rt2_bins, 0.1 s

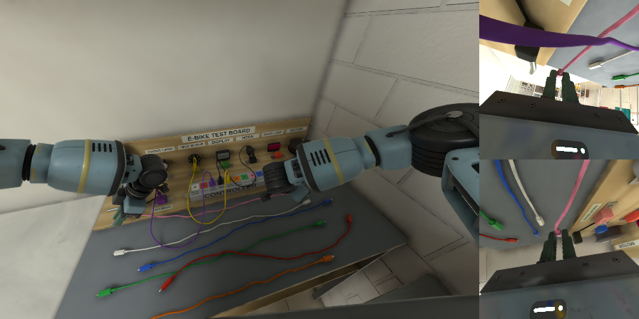R 500 -249 63, 37 -60 -71, 87 48 5, 12. L 422 351 63, -25 65 -72, -91 -42 -5, 12. Base. Head -4 40. Camera 135 -6 522, 77 -5 -64, -7 -100 0

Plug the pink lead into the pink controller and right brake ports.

0 132 128 140 141 130 123 255 133 118 140 118 119 133 255 128 128 128 128 128
